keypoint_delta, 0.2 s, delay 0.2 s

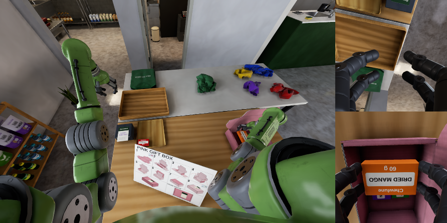R 530 725 324, -5 100 2, -12 -3 99, 80, tips 18 -49 147, 18 46 147, -18 46 147, -18 -49 147. L -332 439 470, -3 97 24, -95 4 -29, 36, tips 18 26 146, 18 -26 146, -18 -26 147, -18 26 146. Base. Camera 1640, 0 81 59, 100 0 0

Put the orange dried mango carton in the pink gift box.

R499539504499498507501503479t500508500i500486499m500487499r500514499 L500500500495500498504499501t500500500i500500500m500500500r500500500 B500500500
